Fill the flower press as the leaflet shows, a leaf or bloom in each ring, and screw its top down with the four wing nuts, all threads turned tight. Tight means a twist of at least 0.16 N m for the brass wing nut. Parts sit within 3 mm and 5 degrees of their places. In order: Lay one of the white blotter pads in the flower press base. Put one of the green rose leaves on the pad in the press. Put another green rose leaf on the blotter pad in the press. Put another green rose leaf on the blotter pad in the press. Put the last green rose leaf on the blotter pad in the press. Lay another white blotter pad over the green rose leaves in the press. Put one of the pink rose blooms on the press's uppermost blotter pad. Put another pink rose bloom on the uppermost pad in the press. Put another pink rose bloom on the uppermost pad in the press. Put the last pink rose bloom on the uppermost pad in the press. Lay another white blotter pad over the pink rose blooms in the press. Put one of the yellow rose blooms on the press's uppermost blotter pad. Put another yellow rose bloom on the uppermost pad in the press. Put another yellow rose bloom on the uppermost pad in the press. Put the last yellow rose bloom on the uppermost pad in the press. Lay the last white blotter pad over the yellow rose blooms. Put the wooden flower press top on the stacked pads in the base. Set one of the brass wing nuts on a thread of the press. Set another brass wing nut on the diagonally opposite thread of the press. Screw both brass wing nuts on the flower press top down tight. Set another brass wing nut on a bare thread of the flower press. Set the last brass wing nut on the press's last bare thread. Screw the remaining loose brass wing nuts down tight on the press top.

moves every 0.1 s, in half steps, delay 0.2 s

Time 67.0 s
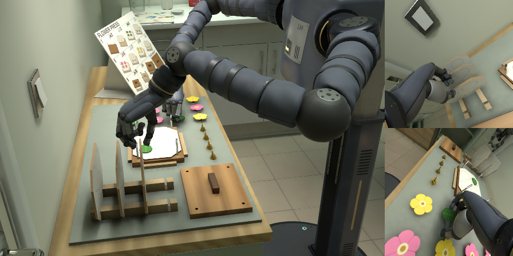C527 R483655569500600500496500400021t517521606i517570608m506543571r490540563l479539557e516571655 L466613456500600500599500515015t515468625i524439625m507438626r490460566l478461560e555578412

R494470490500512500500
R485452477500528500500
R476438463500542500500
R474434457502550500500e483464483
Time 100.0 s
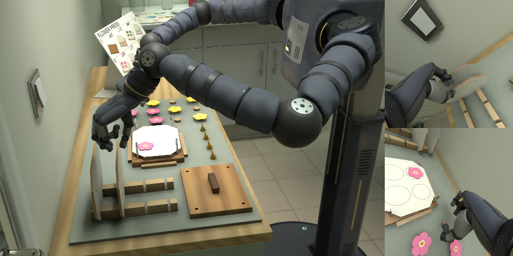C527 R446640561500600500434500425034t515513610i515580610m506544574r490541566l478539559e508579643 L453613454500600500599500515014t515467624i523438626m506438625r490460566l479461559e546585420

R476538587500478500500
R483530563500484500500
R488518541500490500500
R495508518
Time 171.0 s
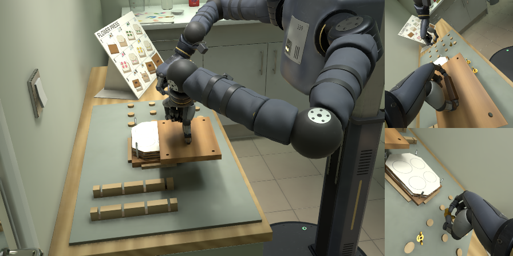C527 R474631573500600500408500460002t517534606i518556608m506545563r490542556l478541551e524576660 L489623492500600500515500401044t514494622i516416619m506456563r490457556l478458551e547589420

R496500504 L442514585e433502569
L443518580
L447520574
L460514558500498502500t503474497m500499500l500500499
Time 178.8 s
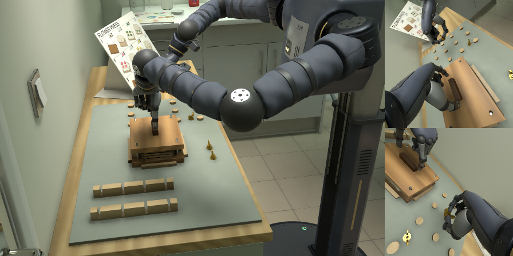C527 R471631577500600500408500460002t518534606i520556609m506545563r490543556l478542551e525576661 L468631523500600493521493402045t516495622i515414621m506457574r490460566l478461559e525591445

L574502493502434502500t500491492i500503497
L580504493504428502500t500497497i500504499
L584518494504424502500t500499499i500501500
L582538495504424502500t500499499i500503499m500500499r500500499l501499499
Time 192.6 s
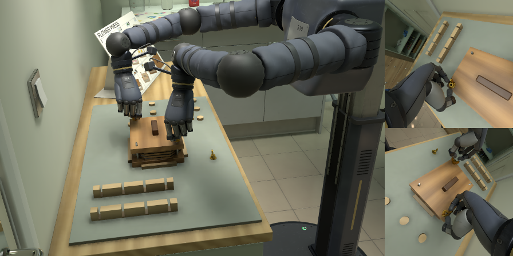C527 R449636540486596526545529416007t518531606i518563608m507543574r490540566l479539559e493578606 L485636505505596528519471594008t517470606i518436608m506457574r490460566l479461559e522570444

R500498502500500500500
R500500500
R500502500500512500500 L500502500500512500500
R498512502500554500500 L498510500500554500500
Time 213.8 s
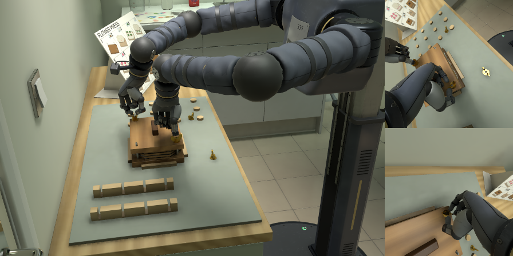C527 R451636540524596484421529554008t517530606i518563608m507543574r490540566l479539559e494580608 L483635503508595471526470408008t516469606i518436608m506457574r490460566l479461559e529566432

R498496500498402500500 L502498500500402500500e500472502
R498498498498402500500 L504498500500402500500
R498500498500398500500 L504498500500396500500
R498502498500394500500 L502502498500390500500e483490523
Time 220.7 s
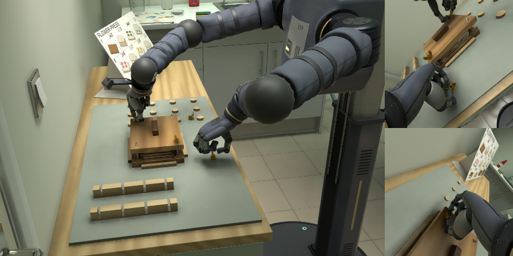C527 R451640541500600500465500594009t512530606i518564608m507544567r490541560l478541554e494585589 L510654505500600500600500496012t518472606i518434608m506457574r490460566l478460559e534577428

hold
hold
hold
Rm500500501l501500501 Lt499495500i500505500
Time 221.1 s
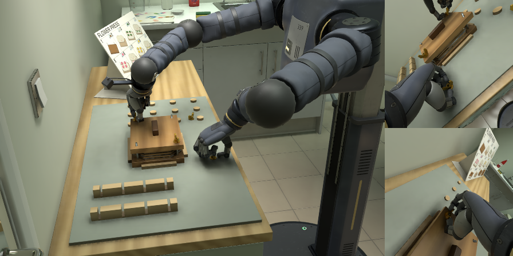C527 R451640541500600500465500594009t512530606i518564608m507544567r490541560l478541554e494585589 L510656505500600500600500494012t518472606i518434608m506457574r490460566l478460559e535579428

Rt506500500i500499499m500499504r500500502l500500502
Rt505498500i499501499m500500506r500498503 Lt500496500i500505500
Ri499502500m500500506r500498504 Li501505500
Rt506497500l500500502 Li501505500
Rt507498501r500500502 Lt500498500i501505500
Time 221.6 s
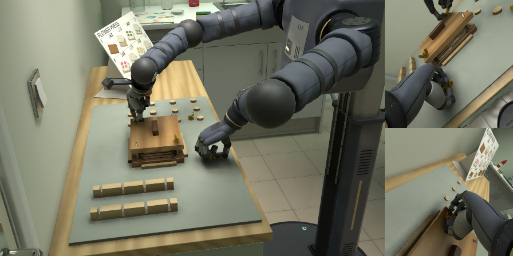C527 R451640541500600500465500594010t512529606i518565607m507544573r490540563l478541556e494585589 L510656505500600500600500494004t517467607i518440608m506457574r490460566l478460559e535579428

Rt509498501 Lt500501499i500501499
Rt509498501i499502500r500501502l501498502 Lt500499498i500502498r500500499l501500499
Rt510499501 Lt501496497i501504497m500500497r500500497l501500498
Rt509499500 Lt501494498i501505498l501500497
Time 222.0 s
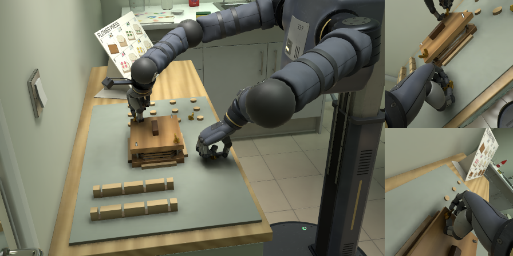C527 R451640541500600500465500594012t513528606i517567608m507544574r490539565l478540558e494585589 L510656505500600500600500494003t517468606i519442608m506457574r490460566l478460559e535579428

R496500496500494500500i500499500 L498496498m500500497r500500497
R494500496500484500500i500498500e494478506 L496488498t500495498i501506497m500500497r500500497l500500498
R494500496500470500500t502502500i500498499r500500499 L492474490t500494498m500500497r500500497l500500498e504472492
R494500494500454500500t501505499i501496498m500500498r500500498l500501499 L483458479i501507497m500500497r500500497l500500498
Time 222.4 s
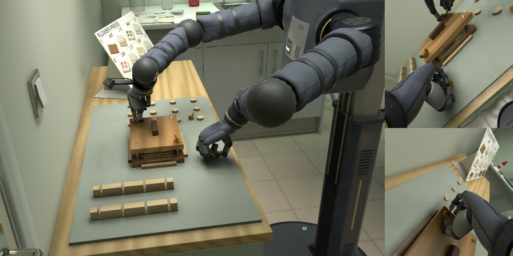C527 R451640541500600500462500592013t517527606i517568608m507544574r490540566l479539559e494585590 L510655505500600500600500494001t518466606i519443608m507457570r491460562l479460556e535579428

R496492496500444500500t500507498i501494497m500500497r500500497l501500497e496476544 L472440463
R498476498500438500500t501505498m500500497r500500497l501500497 L466420449500498500500m500500497r500499497l500499498
R516468501500438500500t500498501i499502502m500500502r500500502l500500502 L457416438
R548474510500444500500t501496501m500500502r500500502l500500502 L447430426500498500500m500500497l500499498e570440451
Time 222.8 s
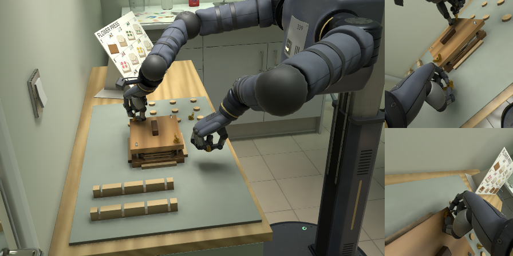C527 R451639541500600500431500573007t517531606i518563606m507544572r491540564l479539557e493579597 L506645499500600500600500495001t518466606i519443608m507456567r491460559l479460554e538570423

R579488517500446500500 L438454417m500499498r499499499l500499498
R599496518500446498500i500501500m500500501l500500501e515488575 L438478415500498500500
R609502517500446498500e519492569 L447494424
R611504517500444498500e521496567 L462500446500498500500m500499499r500498499
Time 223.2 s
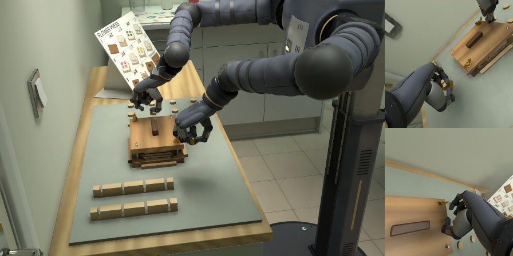C527 R466635544499600500405499531012t518528606i517566608m507544574r491540566l479539559e494574616 L492631479500600500600500496001t518466606i519443608m507456563r490459557l478459551e556558412

R611514519500446498500e525514559 L479500469
R607528520500448498500e526526553 L494500488
R593544514500454498500e522526539
R575560511500462500500e517530527
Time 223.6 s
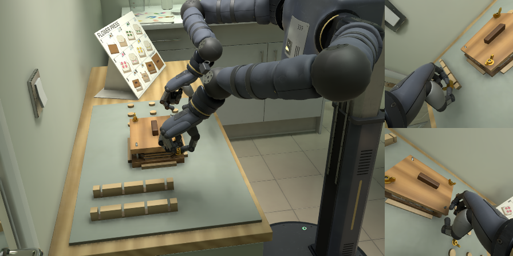C527 R487637547499600500400499495012t518528606i517566608m507544574r491540566l479539560e498575626 L487631471500600500600500497002t518466606i519443608m507455563r490457556l478458551e559558410

R552558508500472500500
R532546505500484498500
R518528503500492498500
R506512502
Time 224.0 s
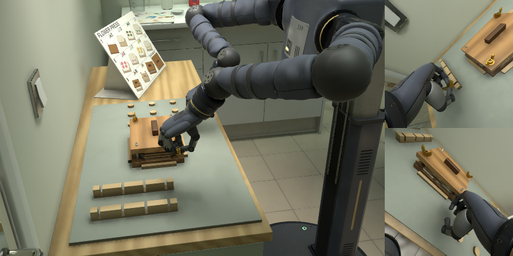C527 R502648550499600500405500470012t518528606i517566608m507544574r491540566l479539560e502581633 L487631471500600500600500497002t518466606i519443608m507455563r490457556l478459551e560558410

hold
R500500500
hold
R498498504500508500500 L492500506
R497496512500518500500 L481502517
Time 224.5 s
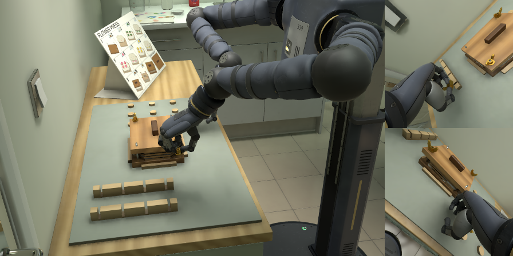C527 R503651550500600500405500467012t518528606i517566608m507544574r491540566l479539560e503584634 L487631471500600500600500497002t518466606i519443608m507455563r490457556l478459551e560558410

R493492522500534500500 L463506534
R487488533500550500500e498510492 L444510552
R484488539500562500500e497514488 L429512567
R482490543500570500500e499520486 L421512575
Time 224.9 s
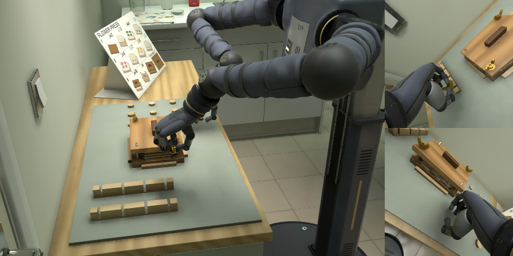C527 R503650553500600500402500482012t518528606i517566608m507544574r491540566l479539560e503585633 L483632475500600500600500497002t518466606i519443608m507455563r490457556l478459551e554558413

R484496547500572500500e502520490 L423512573
R484504547500572500500e495504486 L429510567
R484508543502570500500e485482483 L442508554
R484510541502566500500e485474483 L460506538
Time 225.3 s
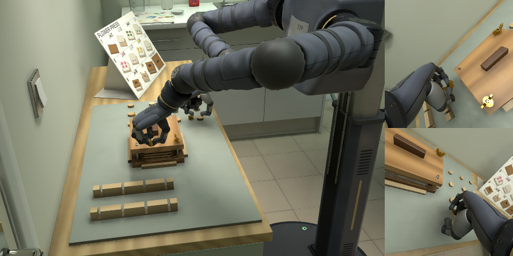C527 R499648562500600499405500532012t518528606i517566608m507544574r491540566l479539560e503589632 L466635490501600500600499497002t518466606i519443608m507455563r490457556l478459551e535558427

R487510533502556500500e490480492 L477504521
R491508524502540500500
R497504514500522500500
R500502506500508500500
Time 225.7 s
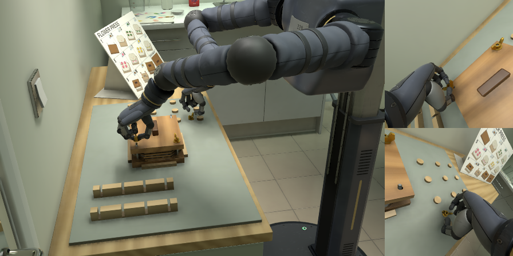C527 R495650571500600500432500573012t518528606i517566608m507544574r491540566l479539560e501585629 L456636499501600500600499497002t518466606i519443608m507455563r490457556l478459551e526560437

hold
hold
R498514498
R498526498500498500500
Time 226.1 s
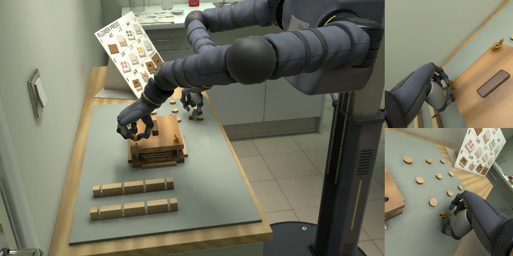C527 R495651573500600500439500580012t518528606i517566608m507544574r491540566l479539560e501586629 L456636499500600500600500497002t518466606i519443608m507455563r490457556l478459551e526560437

R500526498
R500520500
R500510500
hold
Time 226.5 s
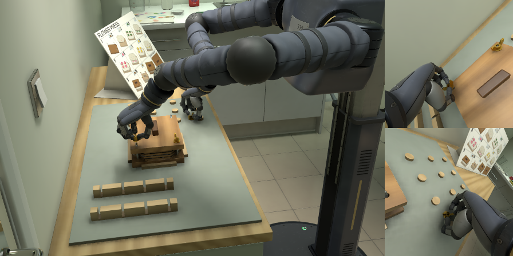C527 R494655573500600500439500579012t518528606i517566608m507544574r491540566l479539560e502588629 L456636499500600500600500497002t518466606i519443608m507455563r490457556l478459551e526560437

hold
R500502500t500503500i500497500
Rt500505500i501495500
hold
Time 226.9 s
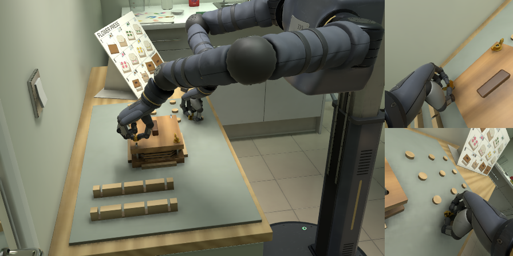C527 R494656573500600500439500579012t518528606i517566608m507544574r491540566l479539560e502588629 L456636499500600500600500497002t518466606i519443608m507455563r490457556l478459551e526560437

Rt500503500i501495500 Lt501495498i501507495
Ri500495500
Rt500502500i500495500
Rt500502500i500497500
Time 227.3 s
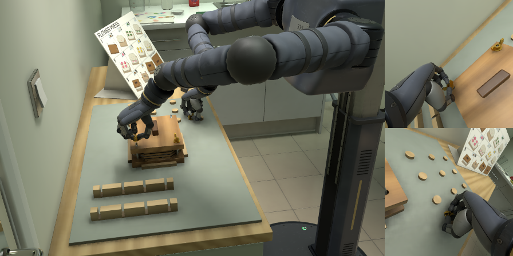C527 R494656573500600500439500579004t518533606i519560608m507544574r491540566l479539560e502588629 L456636499500600500600500497002t518466606i518443608m507455563r490457556l478459551e526560437

Rt500499499i500499499
Rt500501498i500497498m499500500l500500499
Rt500504498i501495497m500500497r500500497l500500497
Rt501506498i501494497l501500497
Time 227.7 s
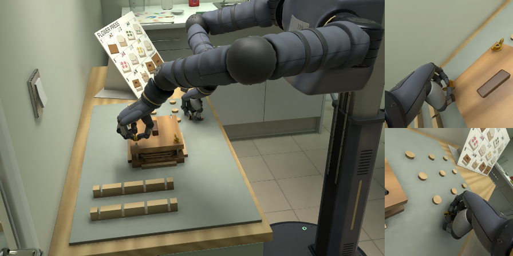C527 R494656573500600500439500579003t518533606i518558608m507543574r491540566l479539560e502588629 L456636499500600500600500497002t518466606i519444608m507455563r490457556l478459551e526560437

R500494498t501505498m500500497r500500497
R500484496500498500500t501506498i501494498m500500497r499500497l501501497
R494470490500490500500i501494497m500500497
R487458479500480500500m500500497r500500497l500500498e488468493
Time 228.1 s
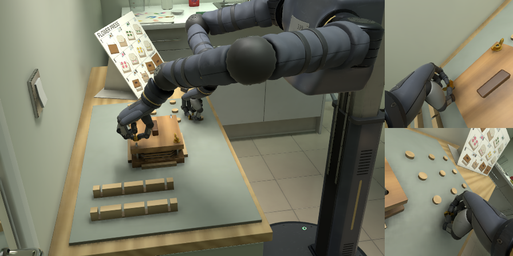C527 R494656573500600500439500579001t518534606i519557608m506544570r491540562l479539556e502588629 L456636499500600500600500497002t518466606i519444608m507455563r490457556l478459551e526560437

R478442463500468500500m500500497r500501497l500500498e479442483
R470430449500456500500e477420479
R463436437500444500500m500500497r500501498l500501498e483428479
R457454430500436500500e489446486
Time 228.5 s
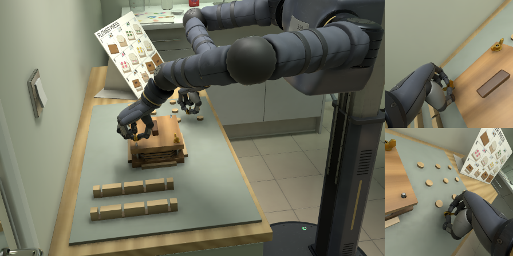C527 R491645566500600500424500566001t518534606i518557608m507544566r490540559l479540553e498576625 L456636499500600500600500497002t518466606i519444608m507455563r490457556l478459551e526560437

R457474432500438500500
R461490438500444500500m500501499r499501499l500501499
R470498451498456500500e500504500
R479500469498470500500
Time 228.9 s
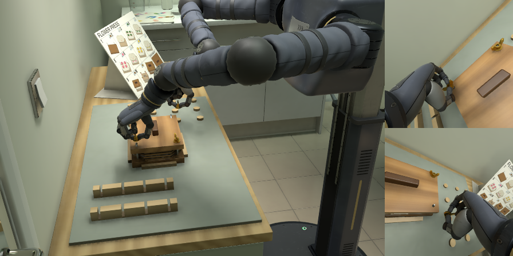C527 R482636551500600501403500525001t518534606i518557608m507544564r490541557l479541552e496568622 L456636499500600500600500497002t518466606i519444608m507455563r490457556l478459551e526560437

R489502484498486500500r500502499
R498502496498496502500
hold
hold
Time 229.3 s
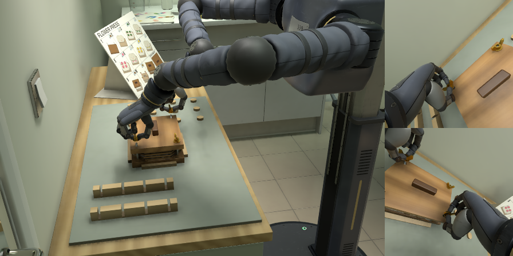C527 R478636545500600500400500506002t518534606i518557608m507545563r490543556l478541551e496569622 L456636499500600500600500497002t518466606i519444608m507455563r490457556l478459551e526560437

R500500500
hold
L500500500498504500500
L498504500496512502500
L498508500496516504500
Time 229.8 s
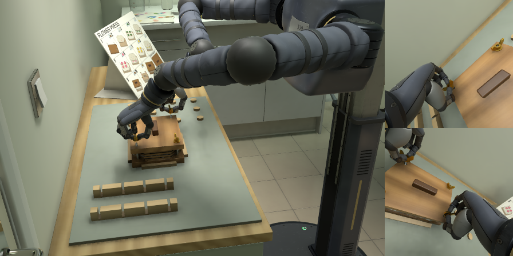C527 R478636545500600500400500506002t518534606i518557608m507545563r490543556l478541551e496569622 L456636499500600500600500497002t518466606i519444608m507455563r490457556l478459551e526560437

L500510500496512502500
R500504500502500500500 L500510500498508500500
R498512500504500502500 L500510500
R498516500506500504500 L500508500500508500500
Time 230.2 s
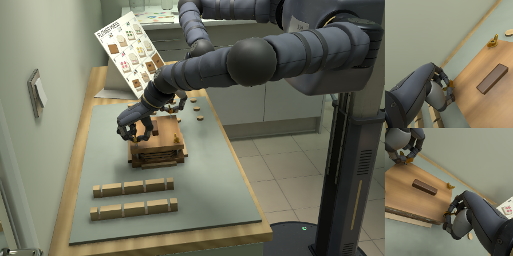C527 R478636545500600500400500506002t518534606i518557608m507545563r490543556l478541551e496569622 L455638499498600497599501487002t518466606i519444608m507455563r490457556l478459551e526561437

R500514498 L500506502500522500500e502494498
R500510498500504500500 L500506502500534500500
R500506500500510500500 L500502502500544500500e506478496
R500502500500516500500 L500500502500550500500
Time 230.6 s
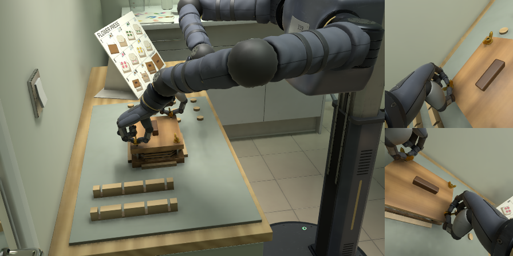C527 R478639545498600503400498507002t518534606i518557608m507545563r490543556l478541551e495571620 L455640499498600496597501475002t518466606i519444607m507455563r490457556l478459551e527560436

R500502500500518500500 L500500502500550500500
R500502500500524500500 L498500502502550500500
R500502500500536500500e493510466 L498500502500550500500
R500502500500544498500 L498500502500548500500t498495498e507562484
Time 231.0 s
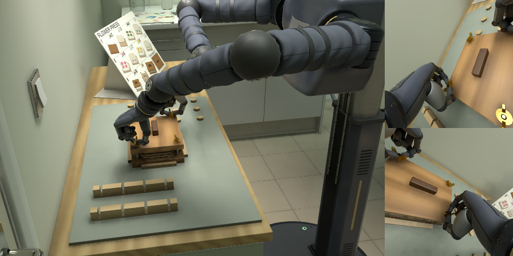C527 R478640545498600503401497517002t517534606i519557608m507545563r490543556l478541551e495572617 L455640499497600497584501446002t519466607i519444607m507455563r490457556l478459551e528557435

R500502500500546498500e492512462 L498500502500548500500e511582486
R502502500500552500500e490492452 L498500502500556500500e502586502
R502502500500566500500e489466438 L498500504500570500500e491588524
R502502500500572498500 L500500502502582500500
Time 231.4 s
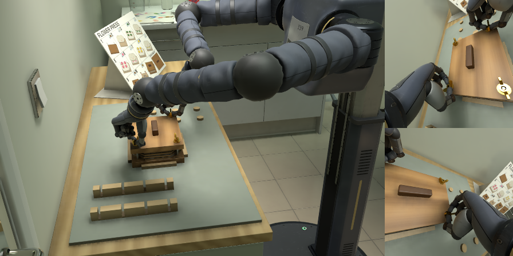C527 R478640545499600503411498545002t517534606i518557608m507545563r490543556l478541551e493574610 L455639500496600499559501419002t518467607i519444607m507455563r490457556l478459551e529569433

R500502500502548498500e494468454 L500502502502590500500
R500502500500518500500 L500502504500592500500t499494497i501506497
R500500500500504500500 L502500502500562500500
L500500502498524500500
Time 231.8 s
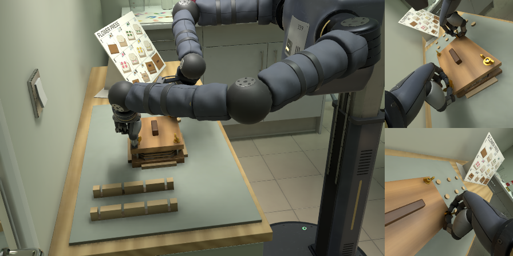C527 R479640545501600503439498579002t517534606i518557607m507545563r490543556l478541551e492568599 L455640500496600502503502400002t518467607i519444607m507455563r490457556l478459551e524582442

L500500502498506500500
hold
hold
R500496500496494500500t501504498i501494497 L498498500496494494500t499495498i501505498
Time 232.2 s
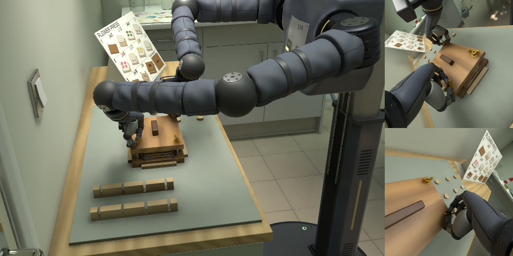C527 R479640545501600504441498581002t517534606i518557608m507545563r490543556l478541551e492567598 L455639501496600504475503403002t518467607i519444607m507455563r490457556l478459551e520583450

R500492500492482502500t500502499i500498499 L498494498492482492500t500498499i501502499
R500488500492450498500t500499500i500501500 L498488498490450494500t500501500i500499500
R498484500494418494500t500498500i500502499e509464566 L498482496490416498500t500502500i500498499e535474424
R500482500496410494500t500496501i500503500e515462573 L502480494490410500500t500504500i499497500e535456428
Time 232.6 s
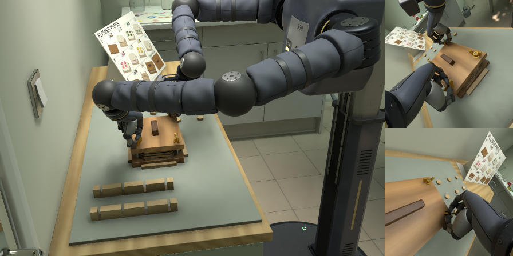C527 R479639545501600500432501573002t517534606i518558608m507545563r490543556l478541551e492565603 L455639500500600500486500401003t518467607i519444608m507455563r490457556l478459551e522582447

R500484502496416494500t500497500i499505500m500499503r500498502l500499501e519470573 L504484496494416498500t500503500i499494500m500501503r500501502l500501501e526452449
R498486502498420492500m500500506r500499504l500499503e521476573 L502486500494420498500m500502507r500501504l500501503
R496490502500422492500m500500506r500498507e523482567 L500490500494422496500t499500499m500502507r500503505l501503504
R496492500500424494500i500501500m500500506l501499506e525484561 L500492500496422496500m500501507r500501506l501501505
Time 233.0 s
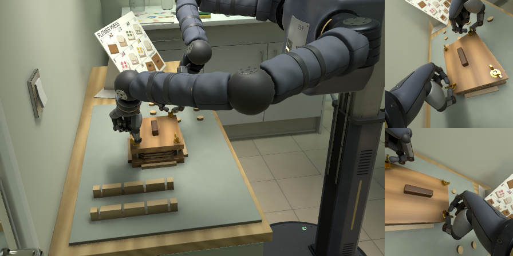C527 R479635545506600499402506516007t517530606i518562608m507544565r490542557l478541552e496558619 L456635499504600494550493414008t518470607i518439608m507455564r490458557l478459551e528571435

R500494500500422494500m500499505r500500504l500500503e524488553 L502494498498422494500i500499500m500500505e500480500
R498494498502420494500r500500502l500500503e520478537 L502494498498418494500r500500504l500500502e496514506
R498498498504418492500r500500502l500500502 L502500498498414494500l500500502
R498500498504418494500m500500501e510480512 L500502498498416494500
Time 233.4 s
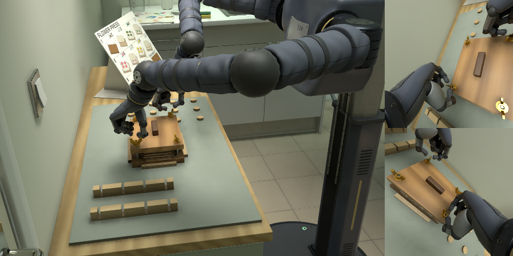C527 R478634545510599505410512457008t517530606i518563608m507543573r490541564l478540557e500553630 L456633499511599495589488456009t517470606i518437608m507457573r490459563l479461557e528567435

R498500500504420496500 L500500500498420492500m500500501r500500501l500500502
R498500500504424496500r500499501 L502498502500424492500
R498500498504424496500l501499501e494526498 L502498500502424494500
R500500496506422498500e490562500 L502502498502420494500
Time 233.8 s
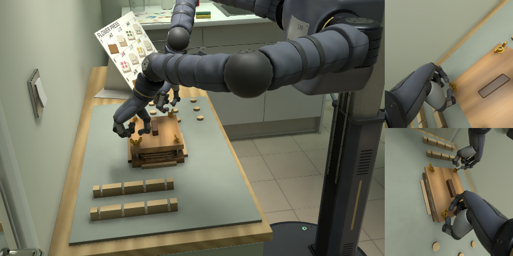C527 R478634545509599514446517418008t517530606i518564608m507543574r490541565l478540559e501551631 L456633499516599502598484510009t517470606i518436608m507457574r490460565l479461559e524567439

R502500496506418500500e488586495 L502502500504418492500
R502500500508408500500e485570479 L502500502504410492500
R502500500508396502500 L504498504506398494500
R502506498508388506500 L504504502508388496500e482518547
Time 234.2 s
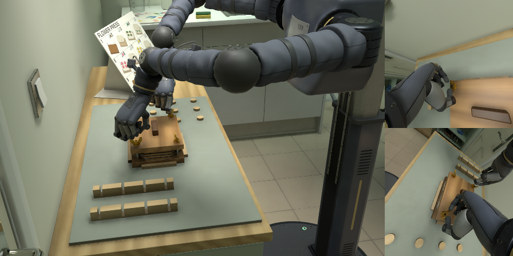C527 R478633545498598522510522403008t517530606i518564608m507543574r490540566l479539560e499565629 L457633499515598516568478569009t517470606i518436608m507457574r490460566l478461559e519568450

R504516496508384508500 L504516500510384498500
R502522498506436504500 L502522502506438498500
R498522500504530502500e502496506 L500524500502532498500
R498518504502594502500 L498518500502594500500
